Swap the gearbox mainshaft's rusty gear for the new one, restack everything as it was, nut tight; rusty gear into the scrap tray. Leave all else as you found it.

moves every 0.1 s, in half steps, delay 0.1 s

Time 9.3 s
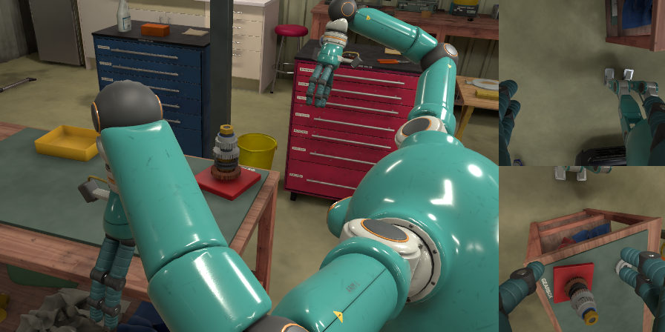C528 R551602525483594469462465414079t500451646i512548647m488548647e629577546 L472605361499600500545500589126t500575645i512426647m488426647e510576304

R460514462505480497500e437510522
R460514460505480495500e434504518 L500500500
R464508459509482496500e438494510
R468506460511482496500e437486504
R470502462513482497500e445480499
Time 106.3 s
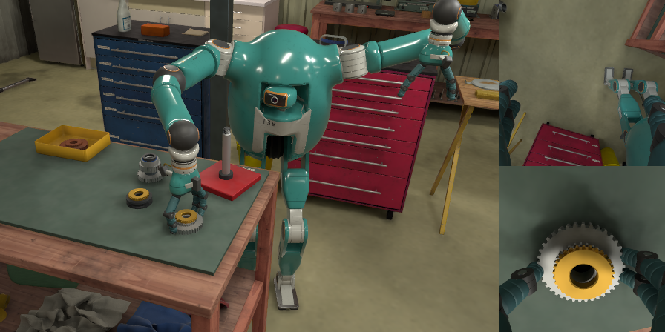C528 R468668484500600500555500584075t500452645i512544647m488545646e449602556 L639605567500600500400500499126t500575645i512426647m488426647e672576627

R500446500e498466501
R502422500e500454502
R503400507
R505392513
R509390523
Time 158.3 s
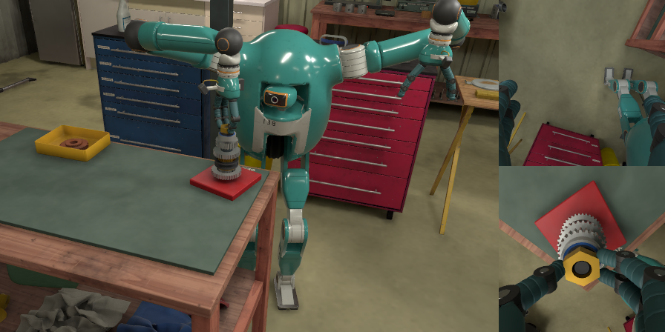C528 R491626539500600500473500596030t500476646i512523647m488523647e427574575 L639605567500600500400500499126t500575645i512426647m488426647e672576627

R500500500500610500500
R500500500500608500500
R500500500500610500500
R498500500500612500500
R500500500498610500500e504480509
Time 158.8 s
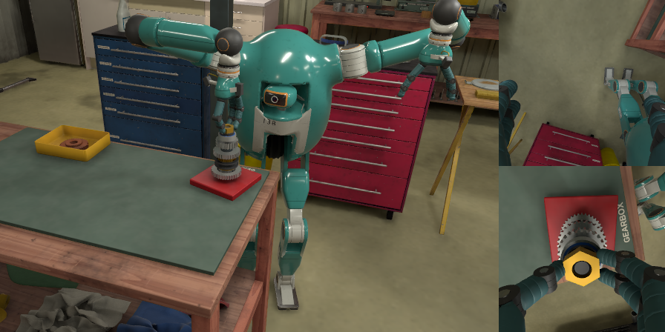C528 R491626539500600500569500573030t500476646i512523647m488523647e428571577 L639605567500600500400500499126t500575645i512426647m488426647e672576627

R500500500498610500500
R500500500500610500500
R498500500500610500500
R498500500500604500500
R500500500500564500500
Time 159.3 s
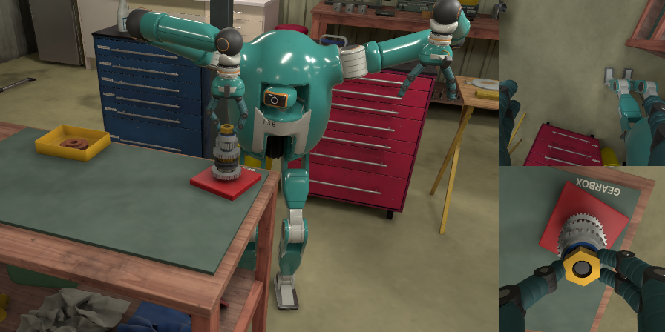C528 R491626539500600500598500480030t500476646i512523647m488524647e428567578 L639605567500600500400500499126t500575645i512426647m488426647e672576627

R500500500500522500500
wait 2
Rt500507498i500495499m500494499
Rt500501500i500499500m500499500
Rt500498500i500501500m500501500
R500500500500492500500t500497500i500503500m500503500
R500500500500452500500t500496500i500504500m500504500
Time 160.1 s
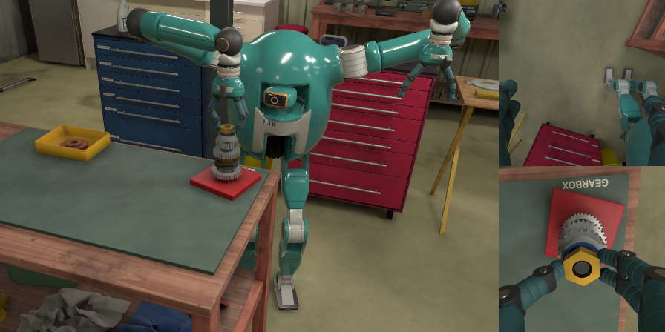C528 R491626539500600500596500473034t500474646i512525647m488525647e428567578 L639605567500600500400500499126t500575645i512426647m488426647e672576627

R500500500500408500500t500494500i500506500m500506500e499506498
R500500500500388500500i500504500m500504500
R500500500500386500500t500497499m500502499
R500502500502384500500
R500500500500384500500e499510496
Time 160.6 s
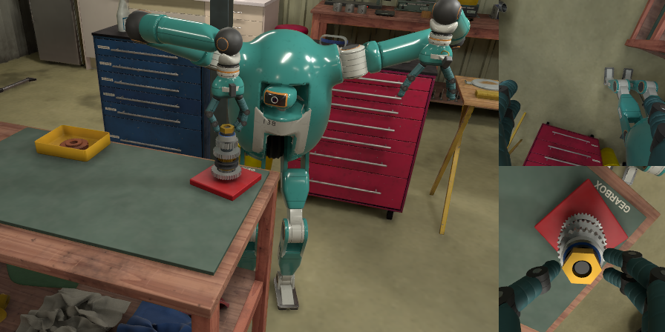C528 R491626539500600500576500565045t500468645i512530647m488530647e427570577 L639605567500600500400500499126t500575645i512426647m488426647e672576627

R500500500500382500500
R500500500500382500500
R500502500500384502500
R500500500500384502500e499510494
R500500500500382500500
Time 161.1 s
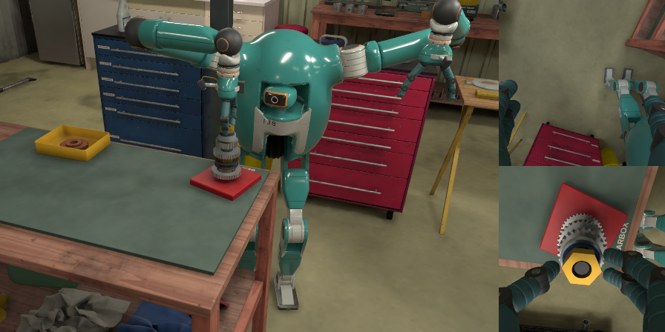C528 R491626539499600500477500597045t500468645i512530647m488530646e427574575 L639605567500600500400500499126t500575645i512426647m488426647e672576627

R500500500500384500500
R500500500500384500500e497512497
R500500500500384500500
R500500500500382500500
R500500500500384500500e501508496
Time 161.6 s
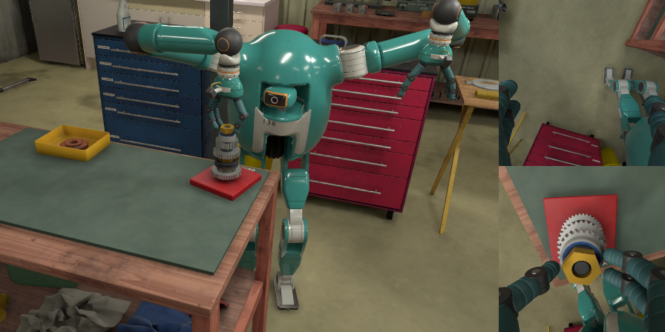C528 R491626539500600500406500534045t500468645i512530647m488530646e427578574 L639605567500600500400500499126t500575645i512426647m488426647e672576627

R500500500500384500500
R500500500500384500500
R500500500500382500500
R500500500500382500500e501510496
R500500500500382500500
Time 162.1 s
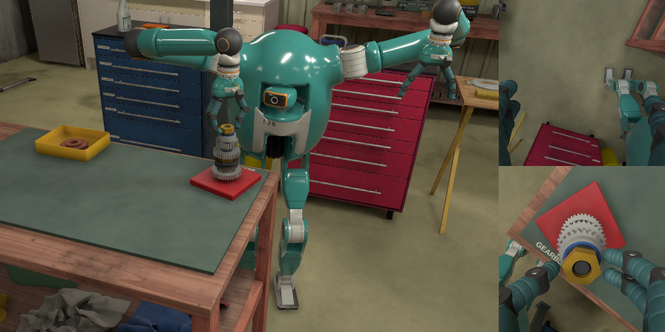C528 R491626539500600500435500424045t500468645i512530647m488530646e426581573 L639605567500600500400500499126t500575645i512426647m488426647e672576627

R500500500500384500500
R500502500500384500500
R500500498500392500500e501508496
R500500500500432500500
hold
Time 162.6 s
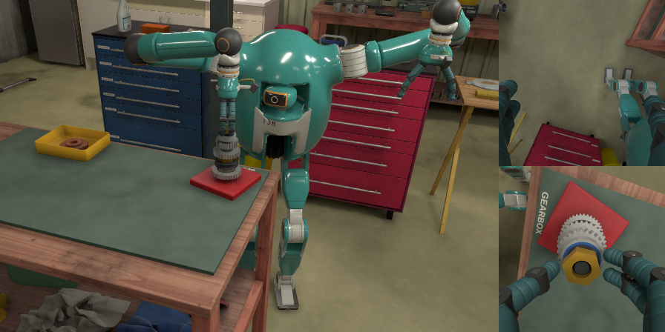C528 R491626539500600500520500402045t500468645i512530647m488530646e427584572 L639605567500600500400500499126t500575645i512426647m488426647e672576627

hold
R500500500500500500500
hold
Rt500503500i500495499m500496500
Rt500511500i500487499m500488500
Rt500511500i500488500
R500500498t500511500i500488500m500488500
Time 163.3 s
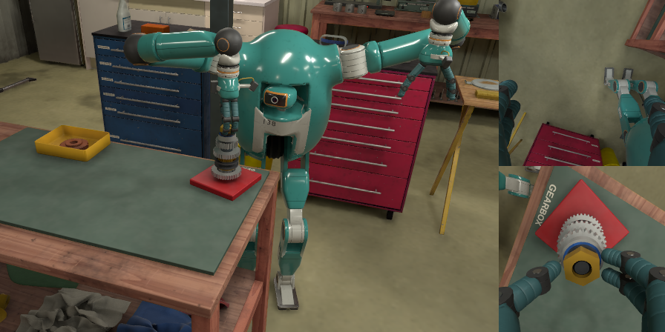C528 R491626539500600500525500403032t500475646i512523647m488524647e427584572 L639605567500600500400500499126t500575645i512426647m488426647e672576627

R500500500500508500500t500501499i500498499m500499499
R500500500500548500500t500506498i500496498m500496498
R500502500500592500500t500511496i500493497m500492497
R500500500500614500500t500512496i500492497m500491497
R502500500500616500500t500513496i500491498m500491498e501484504
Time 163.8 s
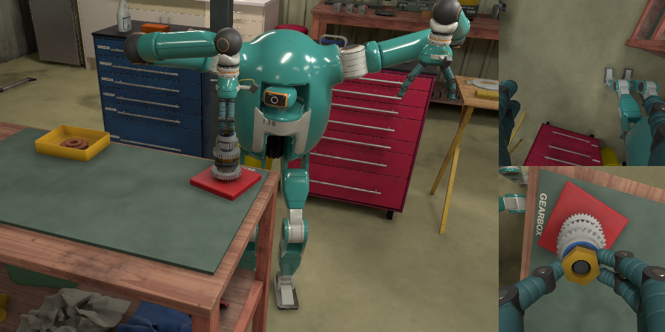C528 R491626539500600500479500402030t500475645i512522647m488522646e427582572 L639605567500600500400500499126t500575645i512426647m488426647e672576627

R502500499500618500500t500513496i500491497
R500500498500618500500t500512497i500492498m500493498
R500500498500616500500t500513496i500491497m500492497e501482506
R500500498498616500500
R500500498498616500500m500492498
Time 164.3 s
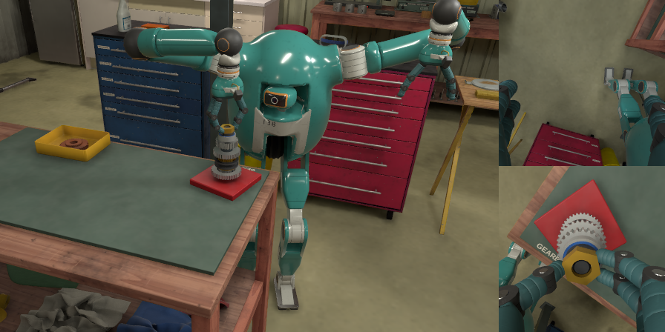C528 R491626539500600500401500484029t500476645i512522646m488521646e427578574 L639605567500600500400500499126t500575645i512426647m488426647e672576627

R501500496500618500500
R499500496500618500500
R499500498500616500500e501484506
R499500498500616500500
R499500498500618500500
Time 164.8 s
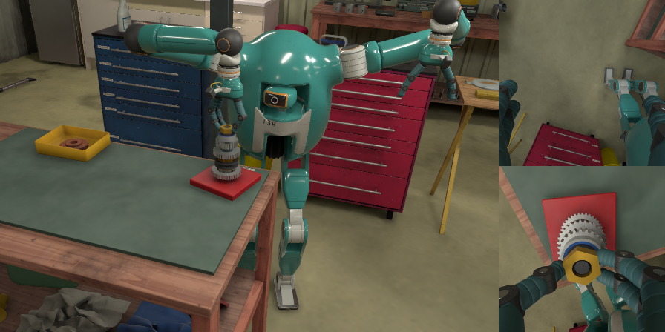C528 R492626539500600500441500581029t500476645i512522646m488522646e427575575 L639605567500600500400500499126t500575645i512426647m488426647e672576627

R499500498498616500500
R497500497498618500500e501482506
R496500499500616500500
R498500500500618500500
R498500500500616500500
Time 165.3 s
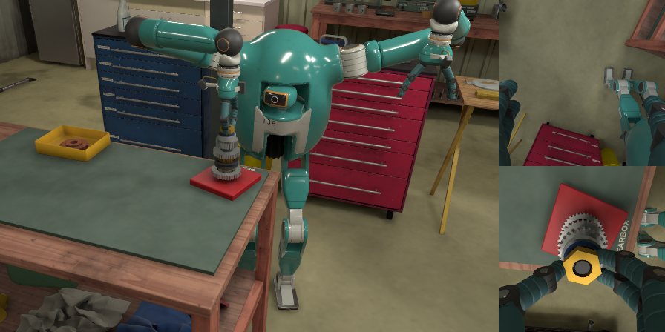C528 R491626539500600500546500589029t500476645i512522646m488522647e427572576 L639605567500600500400500499126t500575645i512426647m488426647e672576627

R498500500500616500500t500510497i500491498m500493498e502482509
R498500500500616500500t500508497i500493498m500494498
R498500500500618500500
R498500500500616500500t500508498
R500500500500608500500
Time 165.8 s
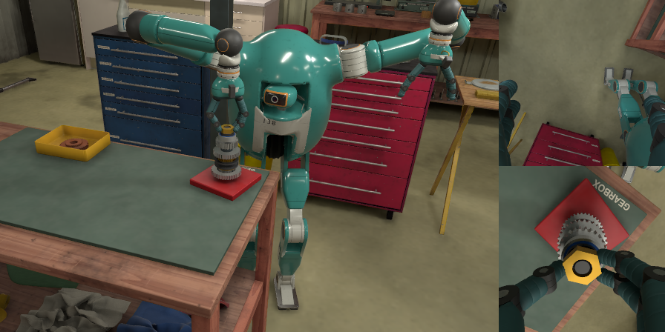C528 R491626539500600500599500512029t500476645i512522646m488522646e428568578 L639605567500600500400500499126t500575645i512426647m488426647e672576627

R500500500500568500500
R500500500500526500500
hold
Rt500509497i500492498m500494499
Rt500507498i500494499m500495499
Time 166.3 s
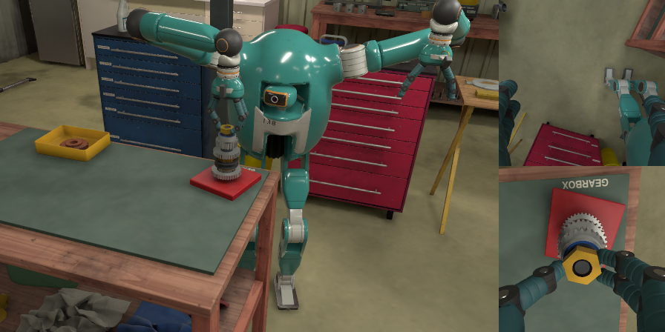C528 R491626539500600500596500471030t500476646i512523647m488522646e428567578 L639605567500600500400500499126t500575645i512426647m488426647e672576627

Rt500502500i500498500m500498500
R500500500498498500500t500499500i500501500m500501500
Rt500498500i500502500m500502500
R500502500500500500500
R500508500e504494501
R500516502e502498500
R500522502
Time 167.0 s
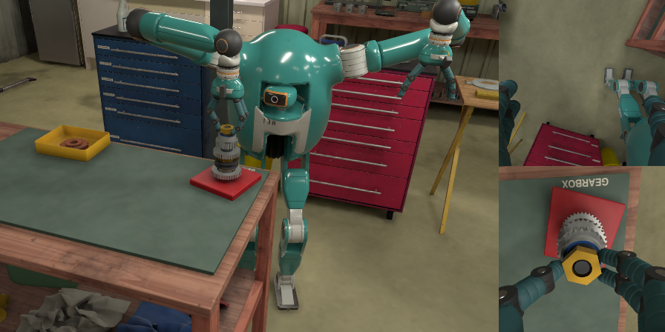C528 R491628539500600500596500471034t500473646i512525647m488524646e428567578 L639605567500600500400500499126t500575645i512426647m488426647e672576627

R500528500
R498536501m500501500
R498542501
R496544501t500502500m500502501
R496544501t500504499i500500501m500501501
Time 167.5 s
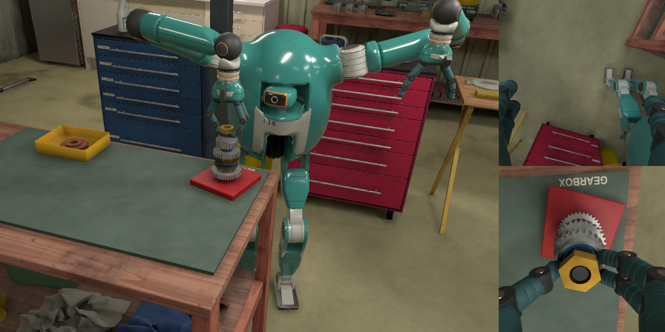C528 R492629539501600498596498471034t500471645i512523644m488522644e428568578 L639605568500600500400500499126t500575645i512426647m488426647e672576627

Rt500510498i500496501m500496501
R494544501t500517496i500491499m500491499
Rt500524492i500485497m500486497
Rt500524492m500486497
R493540503t500518495i500490499m500490498
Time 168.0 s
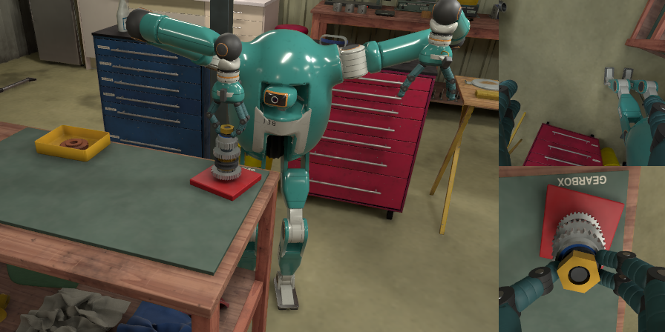C528 R492630539502600498596498471030t500473644i512521643m488520643e428568578 L639605568500600500400500499126t500575645i512426647m488426647e672576627

R495528503t500506499i500497500m500497500
R495512503t500499500i500501500m500501500
R496498501t500497500i500502500m500503500
R498484501501492502500i500502500
R500482502500452502500
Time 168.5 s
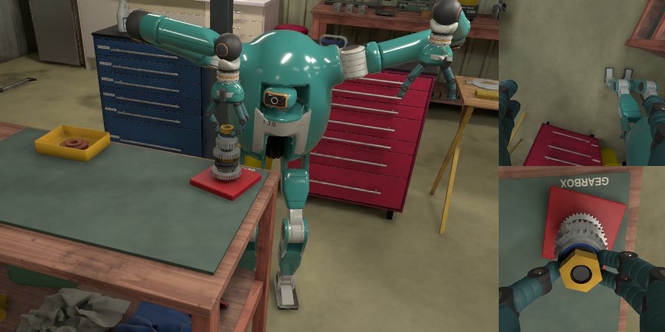C528 R491627539500600499597500478036t500470644i512524643m488523644e428568578 L639605567500600500400500499126t500575645i512426647m488426647e672577627

R500490502500408502500t500500501
R498498500501388502500t500501500e499508496
R498498500502384500500i500499500m500499500
R500498500500382500500
R500500500500384500500
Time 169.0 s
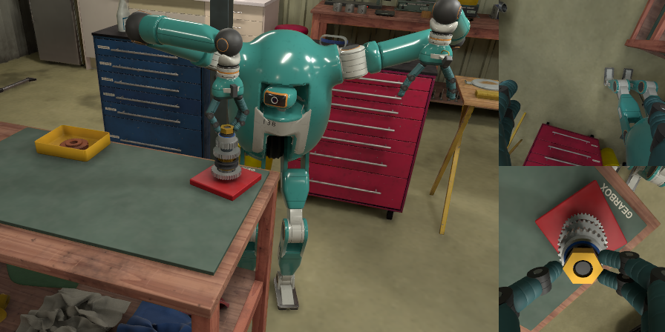C528 R491626539500600499576500565036t500471644i512524644m488524644e427570577 L639605567500600500400500499126t500575645i512426647m488426647e672576627

R500502500500384500500e499510496
R500502500500384500500m500499500
R498502500500384502500
R498502500500384502500
R498502500500384500500m500498500e499510496
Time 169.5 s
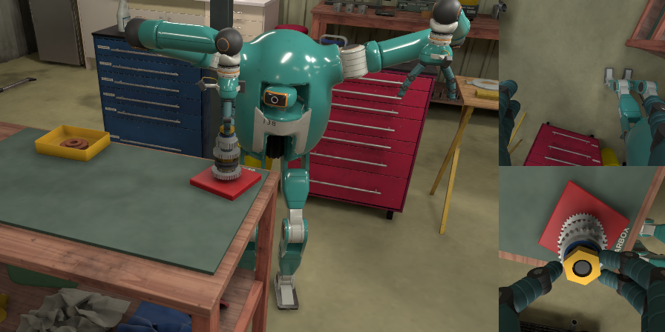C528 R491626539500600500466500594036t500471644i512525644m488524644e427574575 L639605567500600500400500499126t500575645i512426647m488426647e672576627

R499502498500382500500
R500500498500382500500
R500500500500382500500
R500502500500384500500e501508496
R500502500500386500500
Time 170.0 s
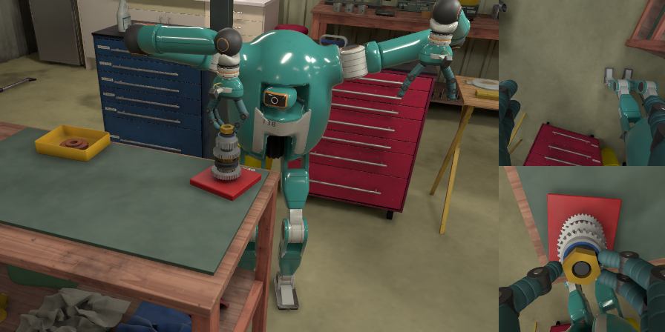C528 R491626539500600500401500513035t500471644i512524644m488523644e427577574 L639605567500600500400500499126t500575645i512426647m488426647e672576627

R500500498500384500500
R500502498500384500500
R502502499500382500500
R500502500500392502500e501508496
R500500500500434500500t500499500i500501500m500503500
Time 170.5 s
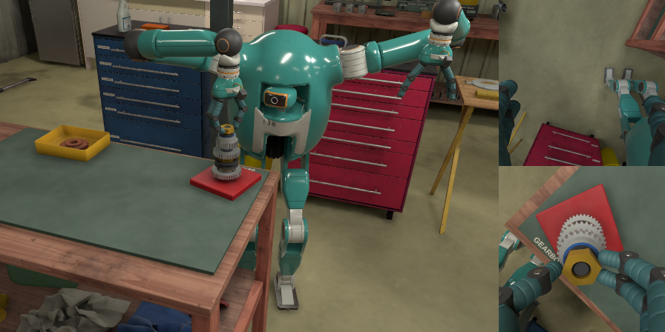C528 R491626539499600500437500422035t500471644i512524644m488523644e427581573 L639605567500600500400500499126t500575645i512426647m488426647e672576627

R500500500500476500500
Rm500503500
Rt500499501i500502501m500503501
Rt500502501i500501503m500500502
R500500502t500510501i500493503m500492502
Rt500511501i500491502
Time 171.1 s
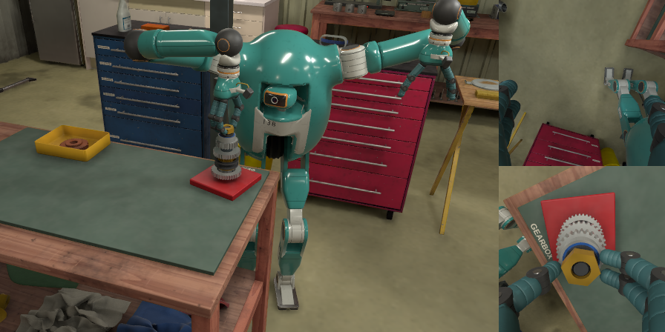C528 R491626539500600500441500419038t500471645i512526646m488526646e427581573 L639605567500600500400500499126t500575645i512426647m488426647e672576627

R498500501t500502500i500489500m500489500
R498502500500508500500t500503498i500500499m500499499
R498502500500546500500t500507497i500498498m500497498
R500502500500586500500t500512496i500497498m500497498
R500500500500604500500t500509498i500497499m500497499
